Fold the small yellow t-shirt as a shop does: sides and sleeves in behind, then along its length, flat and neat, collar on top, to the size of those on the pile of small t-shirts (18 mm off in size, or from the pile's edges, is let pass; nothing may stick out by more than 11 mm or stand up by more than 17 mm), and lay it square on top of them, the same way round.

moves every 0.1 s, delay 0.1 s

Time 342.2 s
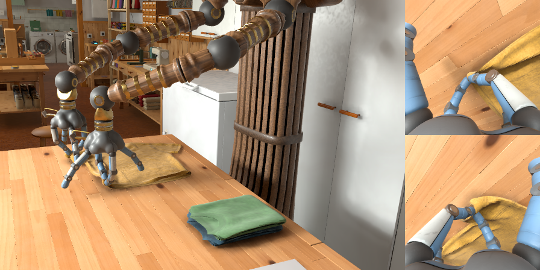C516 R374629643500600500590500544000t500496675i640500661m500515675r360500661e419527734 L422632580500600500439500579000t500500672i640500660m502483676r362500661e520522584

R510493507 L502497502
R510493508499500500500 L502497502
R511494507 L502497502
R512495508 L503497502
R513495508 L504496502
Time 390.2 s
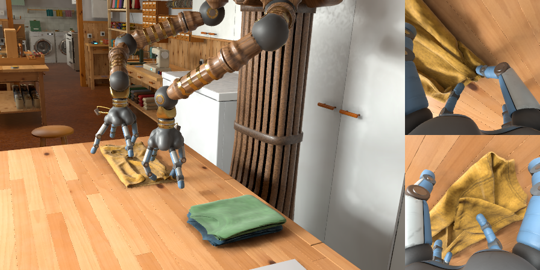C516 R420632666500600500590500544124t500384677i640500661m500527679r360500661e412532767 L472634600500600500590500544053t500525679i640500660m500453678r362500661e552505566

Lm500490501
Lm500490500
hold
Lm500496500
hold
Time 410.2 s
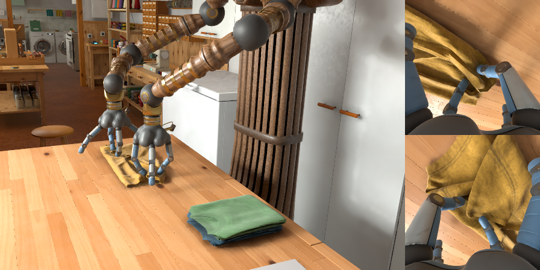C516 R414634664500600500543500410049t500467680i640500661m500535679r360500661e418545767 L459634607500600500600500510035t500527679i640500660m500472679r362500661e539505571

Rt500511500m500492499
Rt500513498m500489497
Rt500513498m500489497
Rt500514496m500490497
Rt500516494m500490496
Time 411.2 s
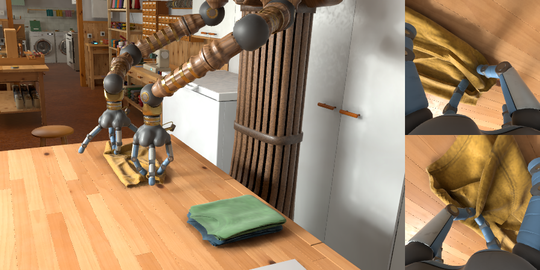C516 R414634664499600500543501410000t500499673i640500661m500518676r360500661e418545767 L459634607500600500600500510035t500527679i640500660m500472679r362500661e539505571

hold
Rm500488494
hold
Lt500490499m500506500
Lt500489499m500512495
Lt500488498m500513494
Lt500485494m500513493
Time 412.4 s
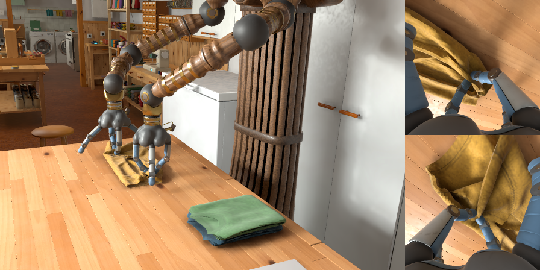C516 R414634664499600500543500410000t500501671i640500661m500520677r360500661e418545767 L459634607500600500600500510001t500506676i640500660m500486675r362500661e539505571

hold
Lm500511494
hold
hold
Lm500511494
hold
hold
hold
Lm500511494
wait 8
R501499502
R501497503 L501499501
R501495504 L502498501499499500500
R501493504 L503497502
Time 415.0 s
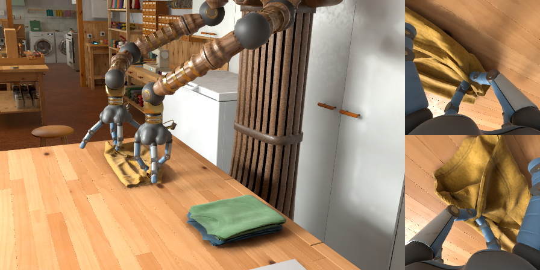C516 R416629668499600500543500410000t500501671i640500661m500520677r360500661e416542771 L461632608500600500599500513001t500504675i640500660m500483675r362500661e540504570

R505492506 L503496502500498500500
R506493506 L503496502500498500500
R506493507 L503496502
R506494506 L503496501500499500500
R506495505 L503496501
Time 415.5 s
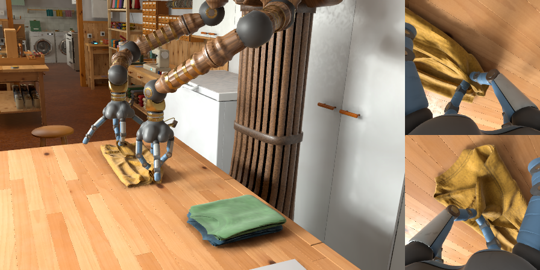C516 R418625671499600500543500410000t500501671i640500661m500520677r360500661e416541775 L462630608500600500599500515001t500504675i640500660m500483675r362500661e541503570

R505497504 L502497501500499500500
R503498503
R502499502 L501499501
hold
hold
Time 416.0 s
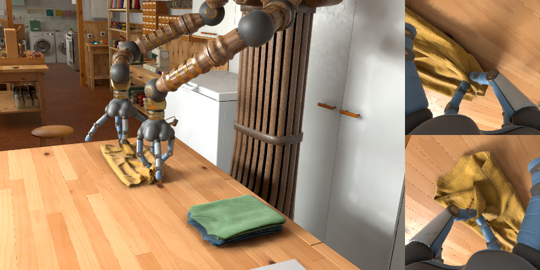C516 R420624672500600500543500410000t500501671i640500661m500520677r360500661e416541775 L463629608500600500599500516001t500504675i640500660m500483675r362500661e542502569

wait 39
R501499501
R502498502 L502499501500499500500
R503497502
R504496503 L502498502
R506494503 L503497503500499500500
R507493504 L504497502
R509492505 L504497502500499500500
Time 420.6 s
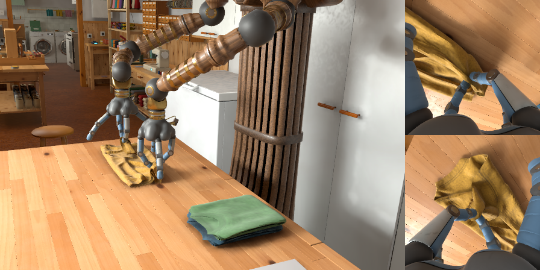C516 R422622673499600500543500410000t500501671i640500661m500520677r360500661e415541777 L464628609500600500598500518001t500504675i640500660m500483675r362500661e543502569

R510492506 L505497503500498500500
R511491506 L505496503500498500500
R512490507 L506496503500498499500e499497500
R515490507 L507496504500497499500e499496500
R516490508 L507496504500497500500
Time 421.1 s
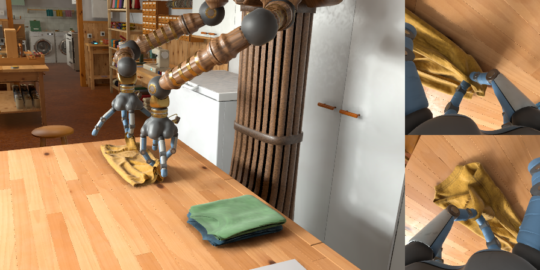C516 R428617676499600500543500410000t500501671i640500661m500520677r360500661e415540779 L467626610501600500597499522001t500504675i640500660m500483675r362500661e544500568

R517492509 L508497504500497500500
R518493509e499499504 L509498504500498500500
R518494509e499499504 L509498505500497500500
R518495510e500501504 L508498505500497500500
R519496510e501502503 L508498505500497500500
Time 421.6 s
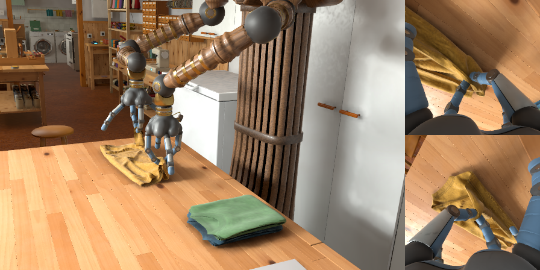C516 R438613681499600500543500410000t500501671i640500661m500520677r360500661e415540782 L471625612500600500596500528001t500504675i640500660m500483675r362500661e547500567

R519497510 L509499504500497500500
R519497509 L509499504500497500500
R519497509 L510499505500497500500
R519498510 L509499505500497500500
R519499510 L509500504500497500500
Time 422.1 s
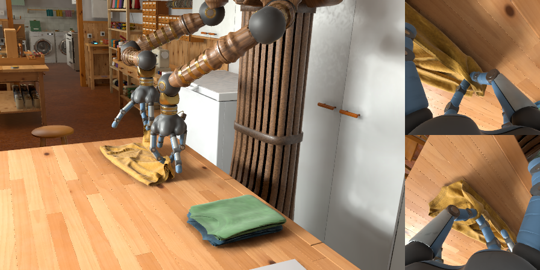C516 R447612685499600500543500410000t500501671i640500661m500520677r360500661e416542785 L475625614500600500595500533001t500504675i640500660m500483675r362500661e551500566

R519499509 L509500504500497499500
R518500509 L509500504500497499500
R518503509 L509500505e500499500
R518506509 L509501505500498500500
R518508509 L509502505500497500500
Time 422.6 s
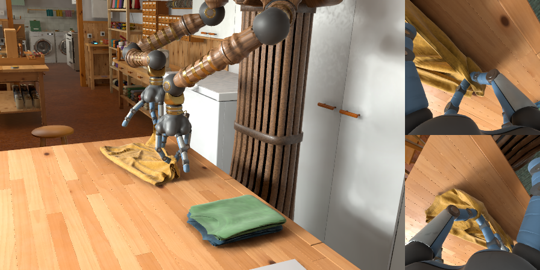C516 R457613689499600500543500410000t500501671i640500661m500520677r360500661e418546786 L479625616501600500593499537001t500504675i640500660m500483675r362500661e553500566

R518510509 L509503504500497500500
R518511509 L509504504500498500500
R517511508 L509504504500498500500
R517512508 L508504504500497500500
R515511508 L508503504
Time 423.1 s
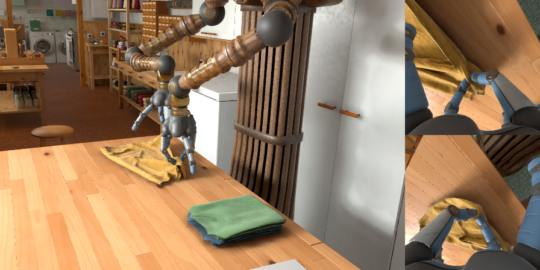C516 R467619694499600500543500410000t500501671i640500661m500520677r360500661e421551787 L484628618500600500591499543001t500504674i640500660m501483675r362500661e556503565

R515510508e502504501 L508503504499499500500
R514509507 L508503504499499500500
R514509506 L508504504
R513509506 L507503504
R512509506 L506503504e499500500
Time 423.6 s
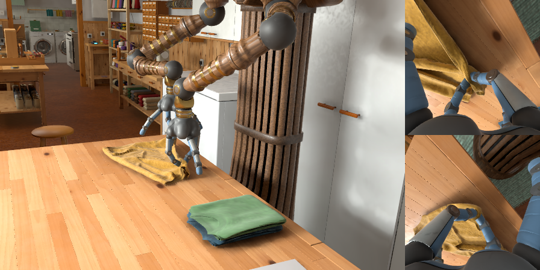C516 R474624697499600500543501410000t500501671i640500661m500520677r360500661e423554787 L488630619500600500590500544001t500504674i640500660m501483675r362500661e558504565

R511508506 L506503503
R510507505 L506503503
R509507505 L506503503
R508506504 L505502503
R506505503 L504502502
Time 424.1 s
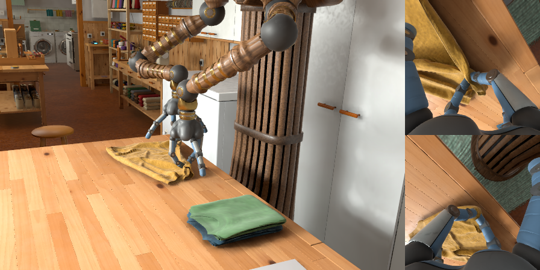C516 R479628699499600500543500410000t500501671i640500661m500520677r360500661e425556788 L491631620500600500590500544001t500504674i640500660m501483675r362500661e559505565

R506505503 L504501502
R505504503 L503501502
R503503502 L502501502
R502502502 L502501502
R502501502
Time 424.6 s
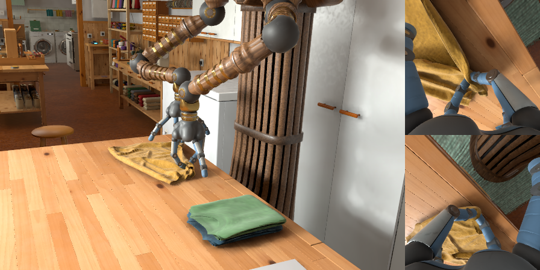C516 R481631700499600500543500410000t500501671i640500661m500520677r360500661e426557788 L492632621500600500590500544001t500504674i640500660m501483675r362500661e560506565

hold
hold
hold
hold
hold
hold
L501500501
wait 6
Lt500508500m499491502
hold
Lm499491503
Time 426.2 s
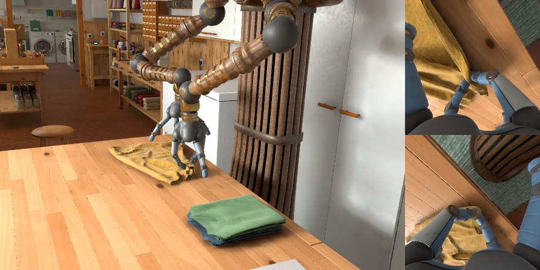C516 R482631700499600500543500410000t500501671i640500661m500520677r360500661e426558788 L493633621500600500590500544005t500506673i640500660m500481676r362500661e560506565

Lt500509501m500492503
Lt500509500
Lt500510500
Lt500512502
Lt500514503
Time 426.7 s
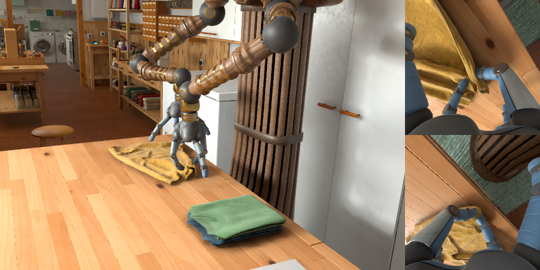C516 R482631700499600500543500410000t500501671i640500661m500520677r360500661e426558788 L493633621500600500590500544030t500521674i640500660m500471679r362500661e560506565

Lt500516504
Lt500515503
hold
hold
hold
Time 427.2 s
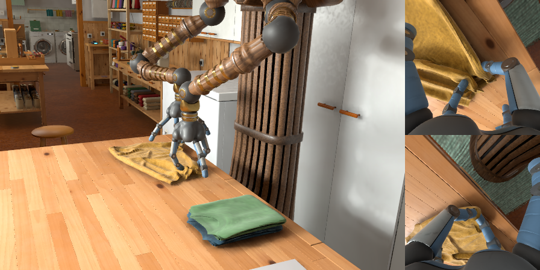C516 R482631700499600500543500410000t500501671i640500661m500520677r360500661e426558788 L493633621500600500590500544052t500542679i640500660m500471679r362500661e560506565

hold
L501498501
L501495501
L500492501
L500489501
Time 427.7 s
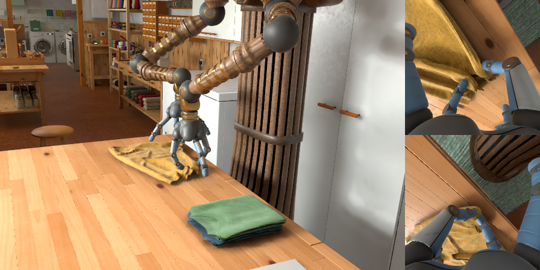C516 R482631700499600500543500410000t500501671i640500661m500520677r360500661e426558788 L493631621500600500590500544052t500542679i640500660m500471679r362500661e560505565

L500486501
L501485501
L501490501
L500496501
hold
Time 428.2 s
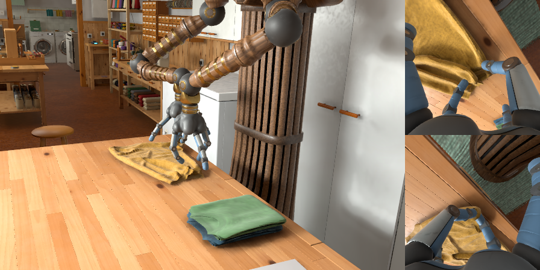C516 R482631700499600500543500410000t500501671i640500661m500520677r360500661e426558788 L493625621500600500590500544052t500542679i640500660m500471679r362500661e561501564

hold
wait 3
L501498500
L500497498
L499494496
L498492493
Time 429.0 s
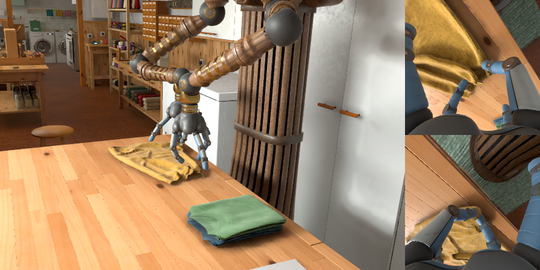C516 R482631700499600500543500410000t500501671i640500661m500520677r360500661e426558788 L492625620501600500590500544052t500542679i640500660m500471679r362500661e562500564

L497490490
L497490488
L497490487
L496490487
L496491486
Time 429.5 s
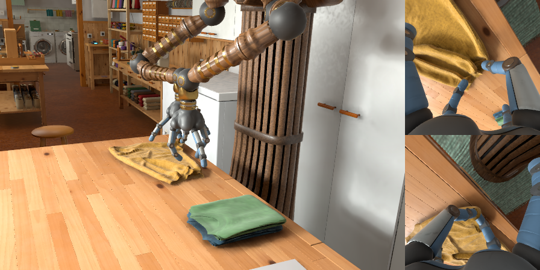C516 R482631700499600500543500410000t500501671i640500661m500520677r360500661e426558788 L490619613500600500590500544052t500542679i640500660m500471679r362500661e564495563

L497493486
L496494486e502491499
L496494486
L496494485
L496494485
